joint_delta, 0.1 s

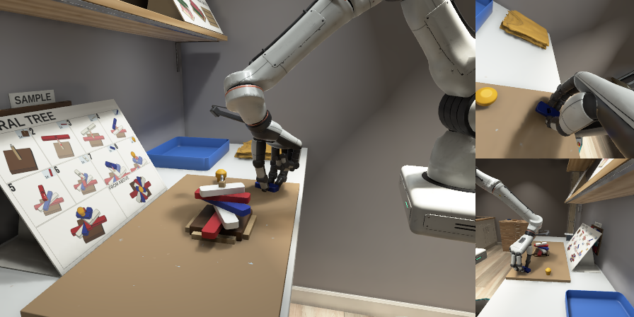R joints -23 30 102 -53 93 120, 529 78 41, -1 0 -100, -38 -92 0, 22, tips 21 43 176, 34 85 178, 9 87 178, -14 57 90, -30 56 81. Torso joints 522. Base. Camera 310 901 354, 35 -90 -28, -93 -36 0

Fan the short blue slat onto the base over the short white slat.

R499500500499502500485t505540485i496480493m499483492r500500496l501501496 B500500500
